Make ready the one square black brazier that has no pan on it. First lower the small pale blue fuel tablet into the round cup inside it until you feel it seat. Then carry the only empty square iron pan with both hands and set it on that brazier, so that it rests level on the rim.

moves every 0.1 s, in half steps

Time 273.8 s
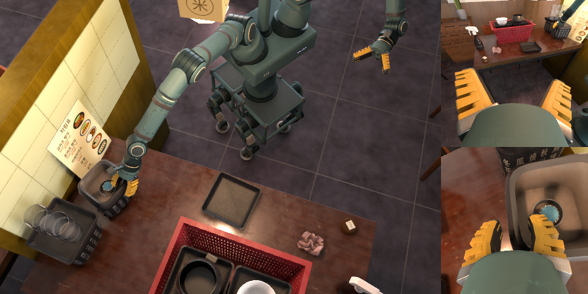C563 R394836378461574446418500558044e462754455 L629795485442525423424518563087e632717569

hold
R500500500500500500463
hold
hold
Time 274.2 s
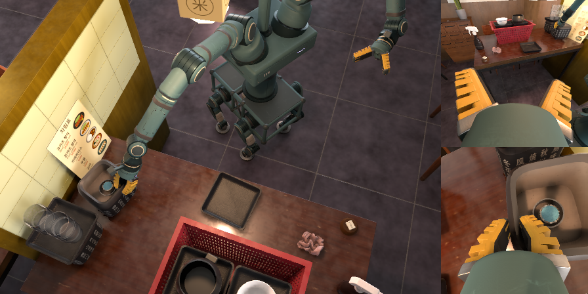C563 R394836378461574446418500558013e462754456 L629795485442525423424518563087e632717569

R497502499
hold
hold
R503500501 L486504487503498501460
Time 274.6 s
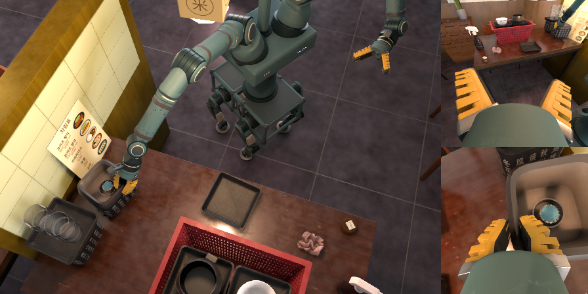C563 R394836378461574446418500558013e462753456 L629795485442525423424518563087e632717569

R508498503 L468510470503498501460
R517498504 L449516457503498503460
R527498508 L440522445505496502500
R540498511 L427526436508494503500
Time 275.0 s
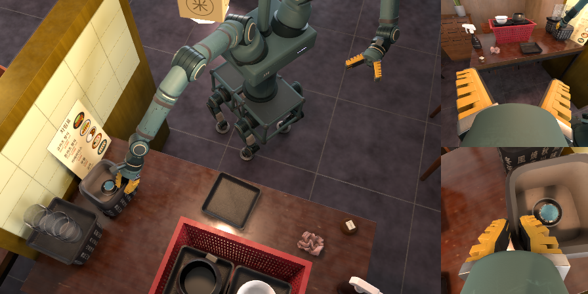C563 R397836379461574446418499558013e463751457 L619798476443526422423514562079e631719563

R543498514 L423526433508492503460
R548498516 L420526430508492503474
R549498518 L422528429508494503500
R548498516 L423526431508494503500
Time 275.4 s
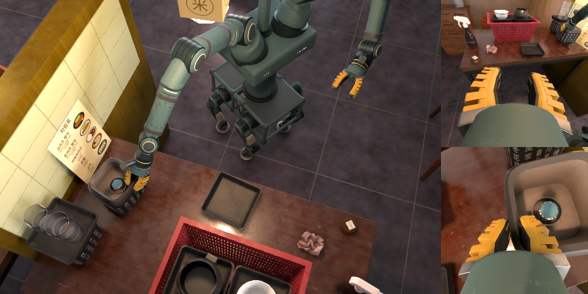C563 R405836383461574446418499558013e463744461 L603804461446529421420509559035e630722551

R548498516 L421526432506492504500
R548496516 L421526432506492504500
R546496517 L424526430508494503500
R548496516 L422526429508494503500
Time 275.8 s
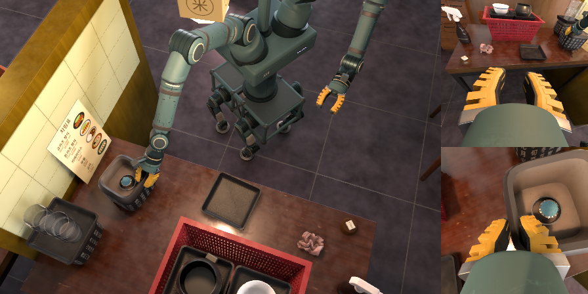C563 R415836386461574446418499557013e462739465 L586810446448532421417504555032e624728536

R547496519 L422526429507492501500
R549496518 L420526430507492501500
R546496517 L420526430506492504500
R546496517 L422526429506494504500
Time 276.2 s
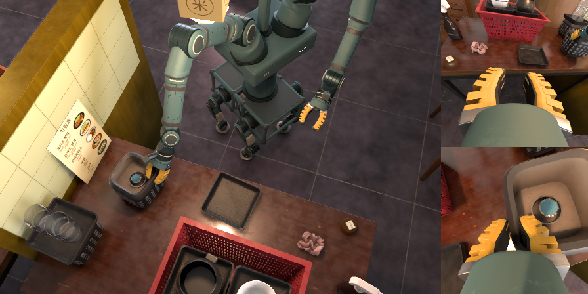C563 R424836389461574446418499557013e462735468 L569815431452535420414499551032e613734521

R546496517 L424526428506494504500
R547496519 L423526426508492503500
R546496517 L424528428508492503500
R546496515 L426528427506492504500
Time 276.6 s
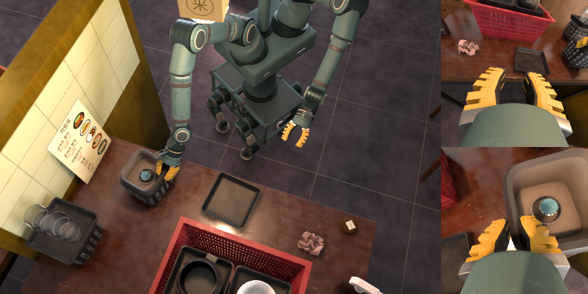C563 R434836393461574446418499557013e464732469 L552821416454539420412494547032e599742509

R546496515 L430528428505494502500
R548496516 L430530423505494502500
R546496517 L432532422506492504500
R543496514 L436536421506492504500
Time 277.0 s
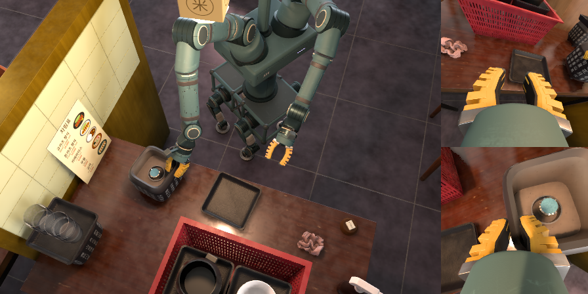C563 R443836396461574446418499557013e466730470 L537828400457541420410489543032e585755499

R536496513 L439536419506494504500
R526498511 L450534423506494504500
R521500508 L460530437505494502500
R513500505 L474522455503496501500
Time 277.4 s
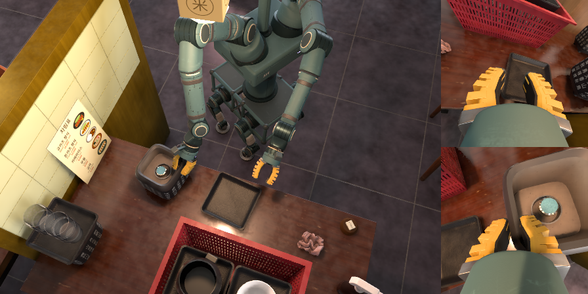C563 R449836398461574446418499557013e467729470 L525836385459545421409485539032e575776493

L486516467501496502500
R505500502 L500508480
hold
R501500502
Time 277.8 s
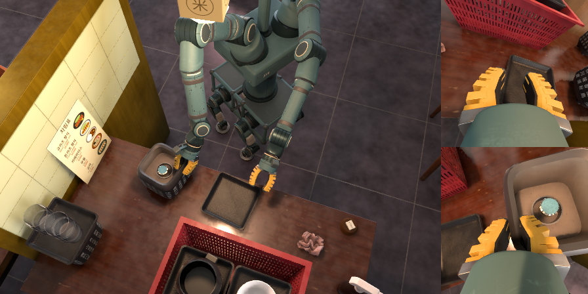C563 R450836398461574446418499557013e467729470 L523838381460545420409484537032e573785493

hold
hold
hold
R498500501499502498530
hold
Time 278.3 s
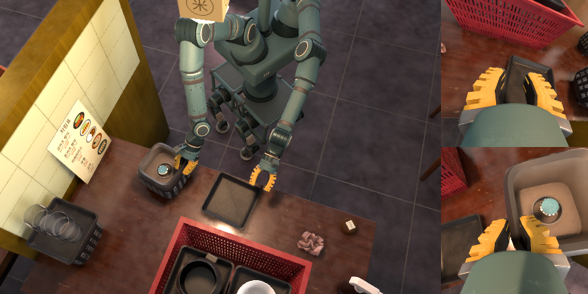C563 R450836398461574445418499557013e467729470 L524838381460545420409484537032e573785493

hold
hold
hold
hold
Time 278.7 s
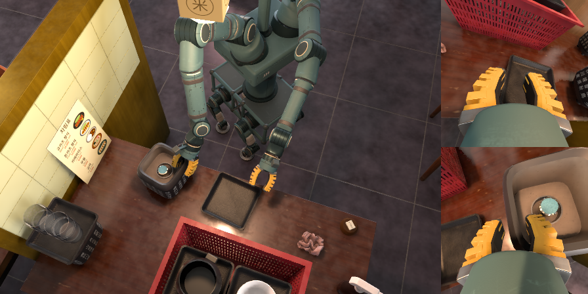C563 R450836398461574446418500558038e467729470 L524838381460545420409484537032e573785493

R500488500
R500470500
R507454495
R518446481497498499500 L500500500
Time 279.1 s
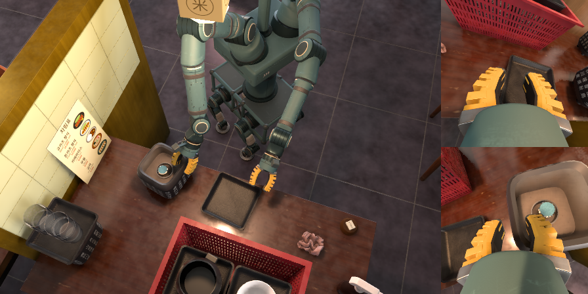C563 R451829397461574445418500558038e469725473 L524838381460544420409484537032e573785493

R532456463493496494500
R549480442489492489500
R559508434486488487493
R563526429483486486500
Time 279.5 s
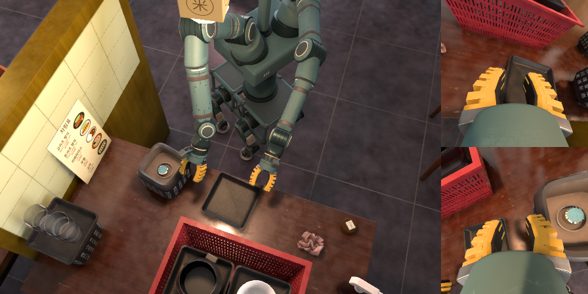C563 R461827385471572437415511552038e471726471 L524838381460545420409484537032e573785493

R554538438483488486500
R543548449484490487500
R530546463486490488500
R520540476490492491500
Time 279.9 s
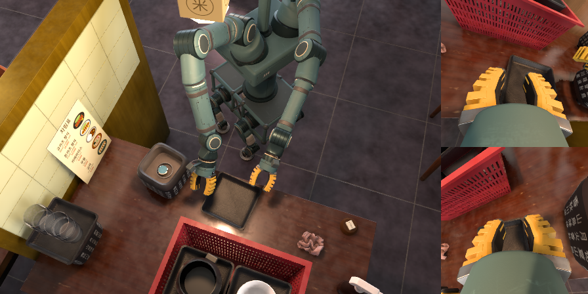C563 R469836375482567428413524544032e466737464 L524838380460545420409484537032e573785493

R511524489
R505512496497498499500
R502502499
hold
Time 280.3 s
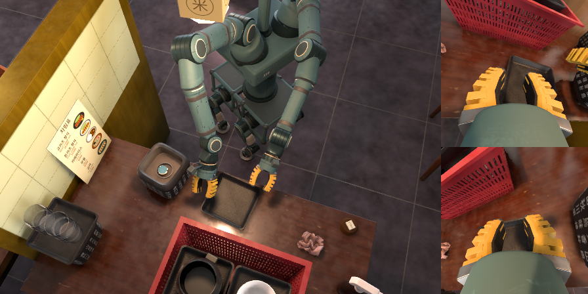C563 R470838374484566427413525542032e464741462 L524838381460545420409484537032e573785493

hold
R500504500 L500504500
R500516500e496518502 L500516500e500518500
R498534501e496536502 L500534500e500536500
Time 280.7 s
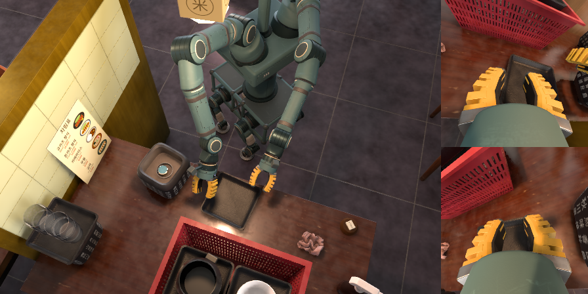C563 R470839374484566427413525542032e463742462 L523839381460544420409484537032e573787493

R498550501e497548499 L500550500502500499500e500550500
R502554499e498550496 L500554500e500554500
R502548499e498548496 L500548500e500548500
R500542500e500542500 L500544500e500544500
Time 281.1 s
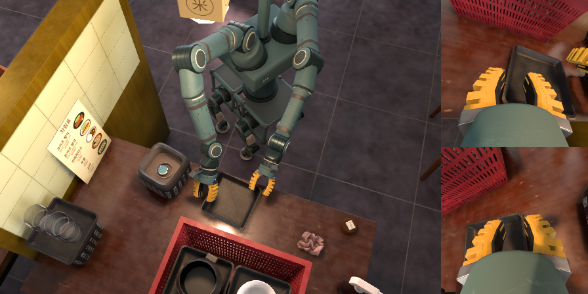C563 R470852375484566427413525542032e463753462 L523851381460545420409484537032e573797493

R500536500e501538502 L500538500e500538500
R500528500e504530505 L500528500e500530500
Re504514505
hold
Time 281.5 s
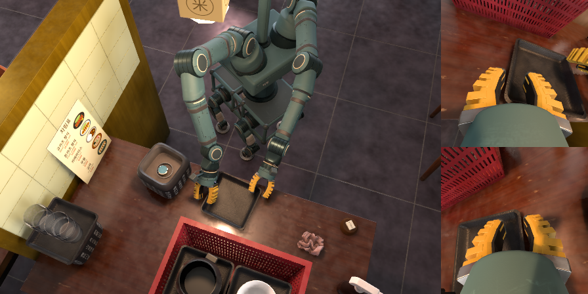C563 R470856374484566427413525542032e463759462 L523856380460545420409484537032e573804493

hold
R500502500
hold
R500504500 L499504498
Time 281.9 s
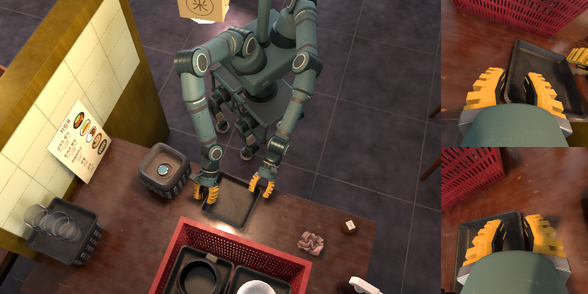C563 R470856374484566427413525542032e463759462 L523856380460545420409484537032e573803493

R498514496 L498512496
R497524493 L497524493
R496532491 L497532488
R494532492 L499532487
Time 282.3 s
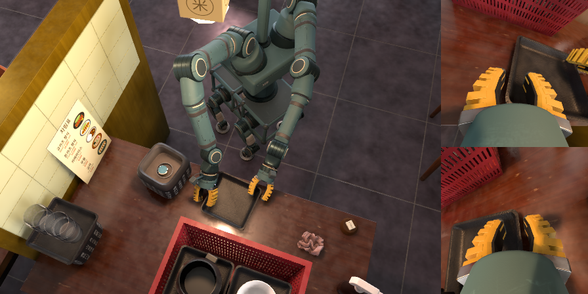C563 R470861373484566427413525542032e462763460 L523860379460545420409484537032e572811493

R498526494 L499526492
R498516496 L499518494
R499506498 L501506497
hold
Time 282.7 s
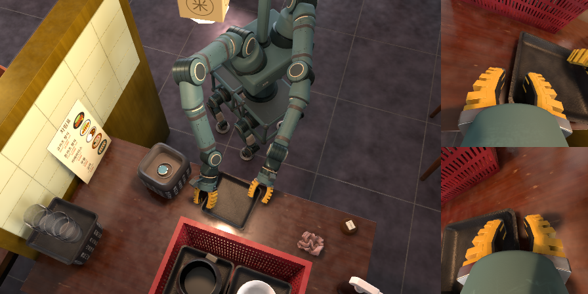C563 R469864372484566427413525542032e461766459 L523864378460545420409484537032e569819494

hold
R500502500500502500468 L500502500500500500468
hold
hold
hold
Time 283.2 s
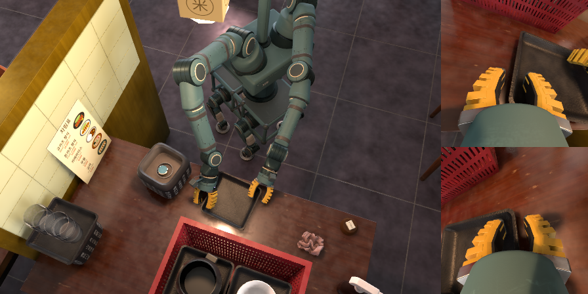C563 R469864372483566427413525543032e461766459 L523864378460545420409484537032e569819494

hold
hold
hold
L499500498
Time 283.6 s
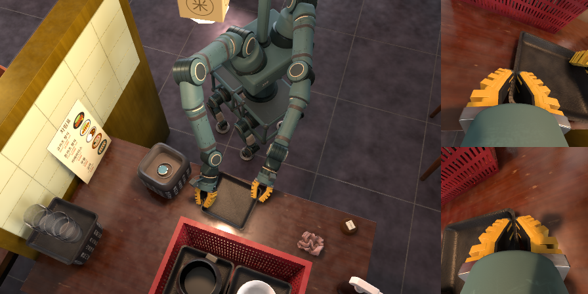C563 R469864372483566427413526543003e461766459 L523864378460545420409484537004e569819494

R500502500
hold
hold
R500502500500498500500
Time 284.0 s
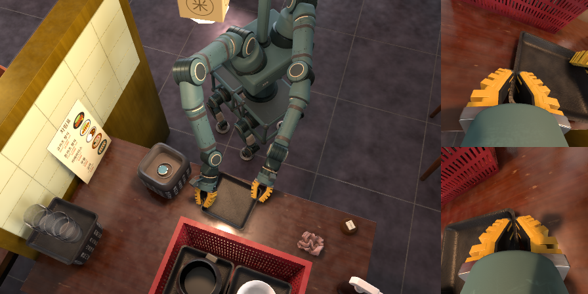C563 R469864372483566427414526543003e461766459 L523864378460545420409484537003e569819494

hold
hold
hold
Le503510501
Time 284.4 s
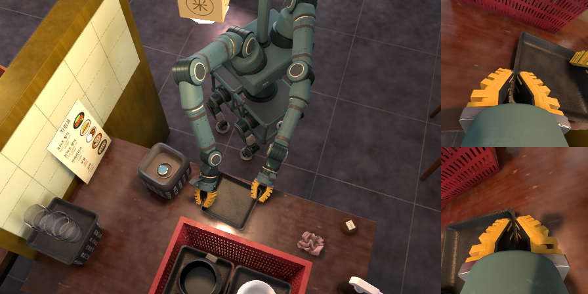C563 R469864372483566426413526543003e461766459 L523864378460545420409484537003e569819494

hold
Le505514502
R498496501 L496494502
R497488503 L494486502
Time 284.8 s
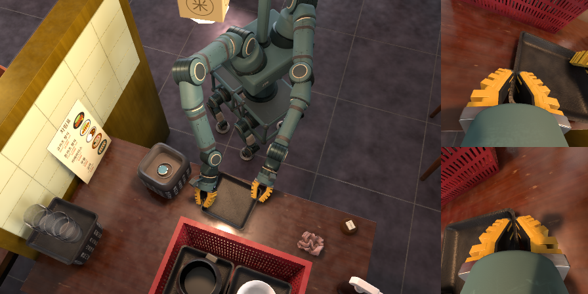C563 R469864372483566427413526543003e461766459 L523864378460545420409484537003e570821494

R494470507 L492468506498500501500
R492450512 L489448511
R491432519 L486430517
R485420522 L483420520e506392498
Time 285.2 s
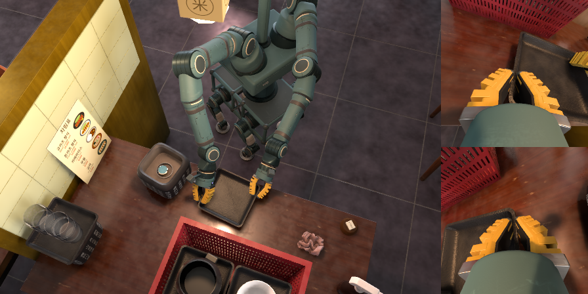C563 R467856375483566427413526543003e462759464 L521855380460545420409484537003e573808493

R480408524 L478408525e504394505
R475398528 L473400529e509408507
R465396530 L461396532
R453404533 L450402535
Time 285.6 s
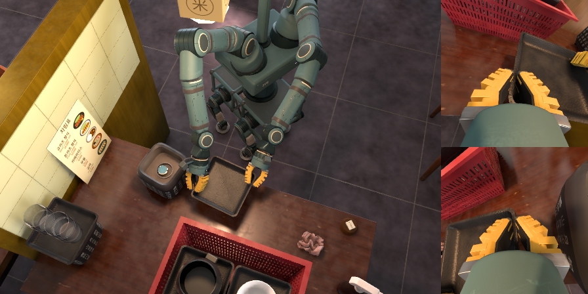C563 R461836380484566427413526542003e465744475 L515836385460545420409484537003e575789494

R438418533 L436412534
R426430531 L425424534
R416444532 L414440532
R408458533 L405456532
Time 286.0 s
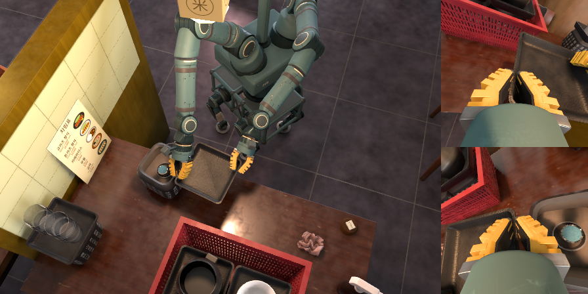C563 R446822387484566427413526543003e465735487 L500821392460545420409484537003e569779497

R402476531 L399472532
R399488528 L397486529
R398494526 L396494527
R396498527 L393498528
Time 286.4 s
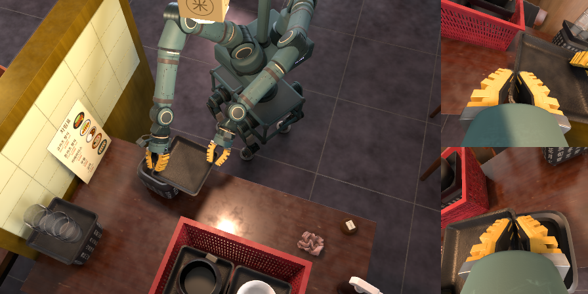C563 R428819392484566427413526543003e454738495 L482818397460545420409484537003e554781499

R406502525 L404500526
R418506522 L416504523
R436510519 L436510519
R455516513 L453516513
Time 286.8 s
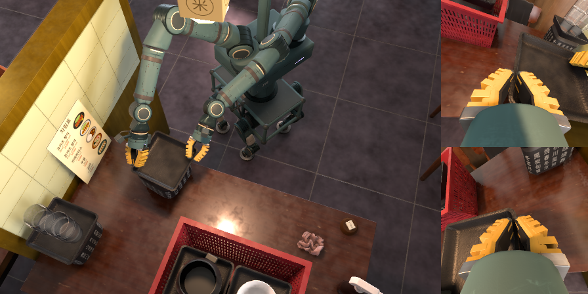C563 R406820398484566427413526542003e444745500 L460820403460545420409484537003e538788503

R475516508 L473516507
R489514505 L486512504
L497504503
R504500500
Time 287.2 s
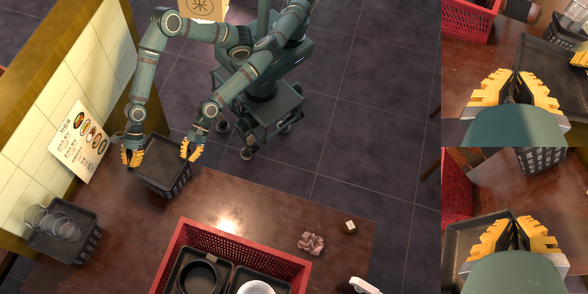C563 R402824399484566427413526543003e441748501 L456823404460545420409484537003e534793504

hold
hold
hold
R503500501 L501500502
R503504501 L501506502
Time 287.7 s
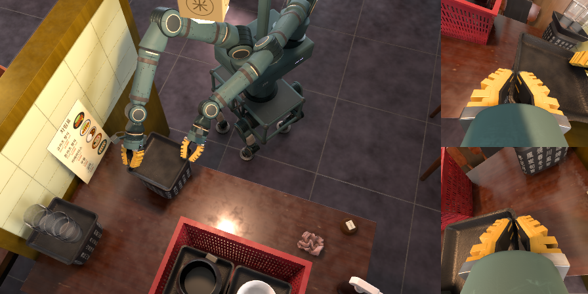C563 R403824398484566427413526543003e441748500 L457823404460545420409484537003e534792504

R503508503 L500510500
R503508503 L501510502
R503508503 L501508502
R503508501 L501506502
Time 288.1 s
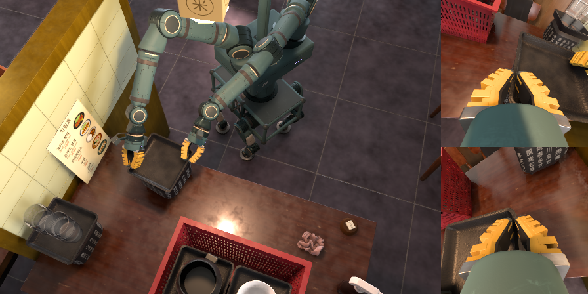C563 R403826398483566426413526543003e440749500 L457826404460545420409484537003e534793504

R503510501 L501508502
R503510503 L501510502
R501496502 L500496500
hold
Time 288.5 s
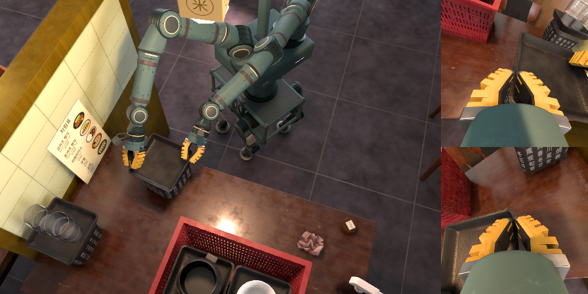C563 R403827399483566426413526543003e439750500 L457826404460545420409484537003e534794504

L500496500
hold
hold
hold
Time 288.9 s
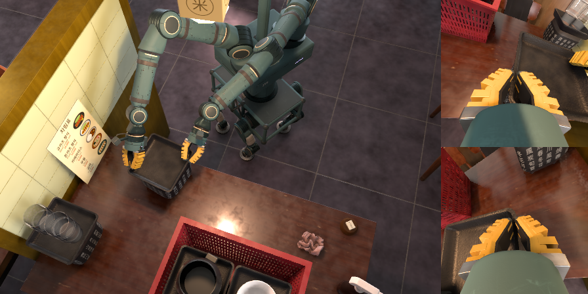C563 R403827398484566427413526543003e439750500 L457826404460545420409484537003e534794504

R502498504 L500498500
R501502502500500500525 L500502500500500500525
hold
R503502501
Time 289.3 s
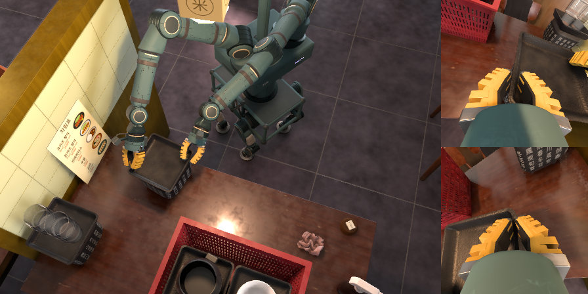C563 R403827398483566426413526543010e439750500 L457826404459545420409484538024e534794504

hold
hold
hold
R498496501500500500514 L501498502500500500514
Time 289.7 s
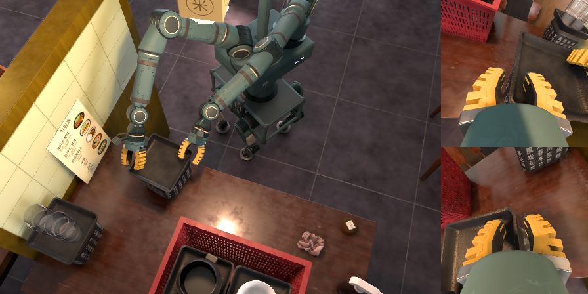C563 R403827399484566427413526543039e439750500 L457827404460545420409484537039e534794504

R502480506 L507480506
R505462511501502502500 L520458511
R512448517501506513500 L545442513501498497500
R518444516503512523500 L567442510501496497500
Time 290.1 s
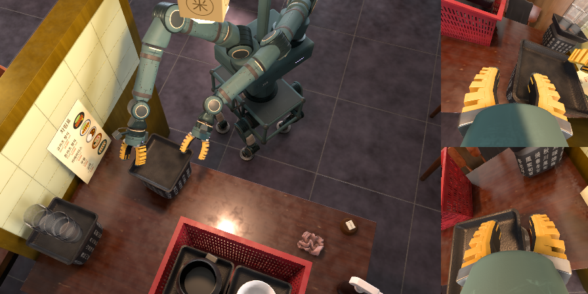C563 R405819401477565427413520545048e444744501 L463818406461545420408485537048e540784503

R539446516502518530500 L592456502503494497500
R564456516498520531500 L604480495504492494500
R585470516495522528500 L612492487504492494500
R598484517491526525500 L611496485502492495500
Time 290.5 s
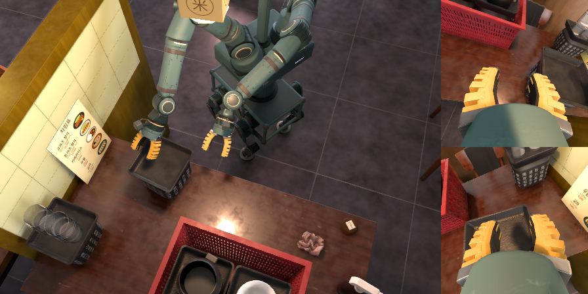C563 R419811404454556431419504558048e465730498 L485813405467548419406488531048e558770502

R607494515489526520500 L611496485502492495500
R608498515487526514500 L609496486504492494500
R608496513484526509500 L609496486504490494500
R614496512483528505500 L613498484503490492500
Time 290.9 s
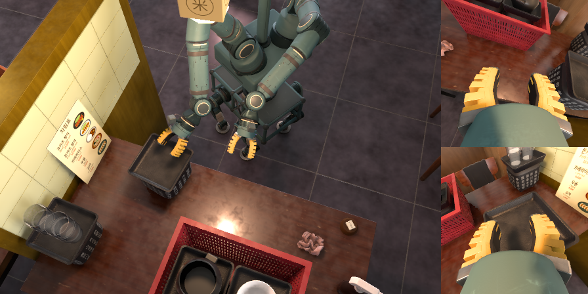C563 R442809408436544437431504572048e474726497 L509812402474551418403491525048e573764503

R612498513483528501500 L613498484502492495500
R608504513485526500500 L609496486502492495500
R602522511486526497500e467546438 L611496485504490494500
R593548508488528497500 L613496484504490494500
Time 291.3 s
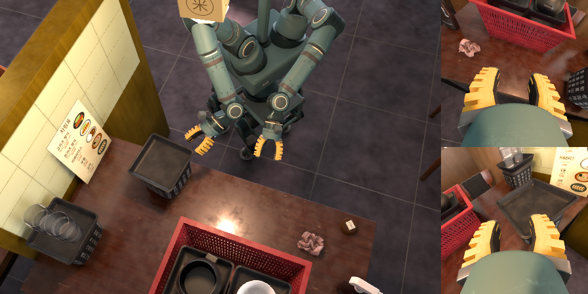C563 R465812411425538446446512583048e472731489 L533811399482553417402495518048e586761505

R562578502492528497500 L610498483504492494500
R536600498494528501500 L610498483501492493500
R510610498498528505500 L601496487502492495500
R495614498501528508500 L587496489502492495500
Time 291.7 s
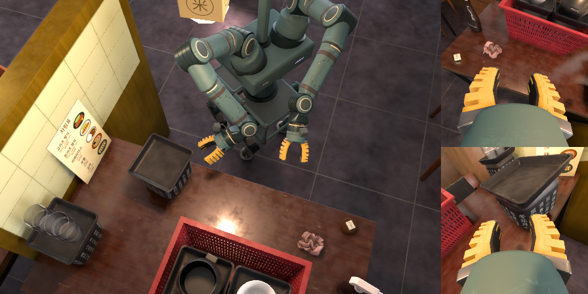C563 R471833411414535462464514592048e464753466 L555811396489555417401498513048e596759508

R483610496507526512500e493618423 L563498490503494497500
R473602494512524517500e499614435 L545500494501496497500
R459580491514516518500 L523500497
R450556489514506513500
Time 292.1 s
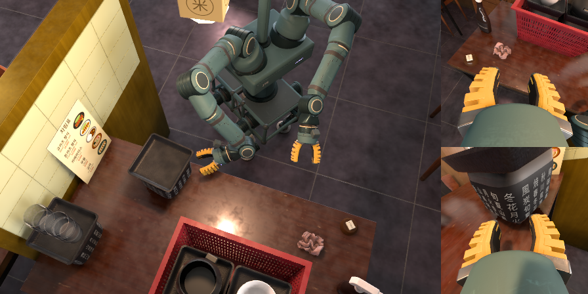C563 R466851410407528477477504597048e464775453 L563811394492556417401500510048e600760509

R450534489 L499498503
R461518490503498501500
R476508495 L500500500
R488504498
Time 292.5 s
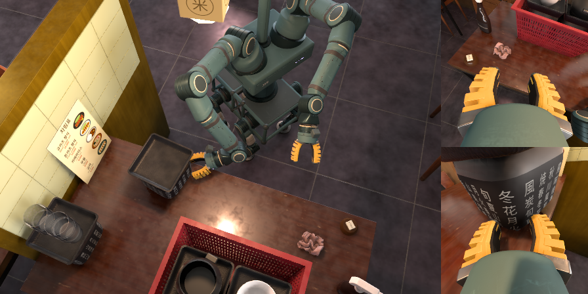C563 R457856408406526478477500597048e462778453 L563811395492556417401500510048e600760509

R495500498
hold
hold
hold
R493500499
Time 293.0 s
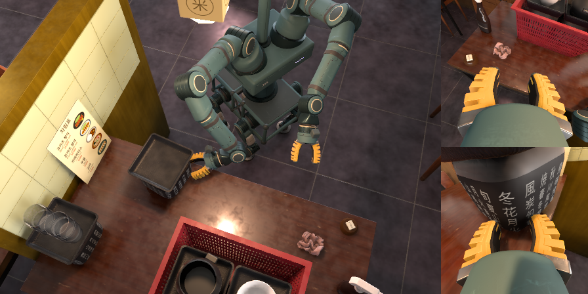C563 R457856407406526478477500597048e461778453 L563811395492556417401500510048e600760509

R486500497
R481500497
R483500496
R482500494
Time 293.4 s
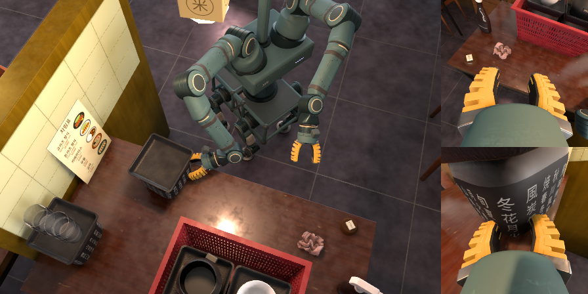C563 R454856407406526477477500597048e460778454 L563811395492556417401500510048e600760509

R481500495
R476500495
R471502493500500500496
R466500491
